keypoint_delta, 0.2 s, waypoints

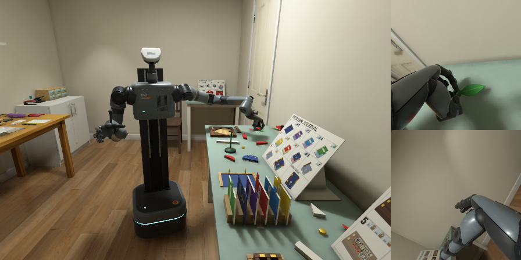R -393 309 954, 77 -17 -62, -62 5 -78, 96, tips 17 -13 122, 29 106 123, 6 107 125, -18 107 121. L 478 488 1510, 16 98 -14, -78 4 -62, 6, tips 17 -30 107, 25 -60 109, 6 -44 66, -13 -40 58. Base. Camera 538, 0 31 95, 100 -1 0

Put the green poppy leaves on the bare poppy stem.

R500500500 L453479479524496497515495493t501499500i500503499m500499499r500499500 B500500500
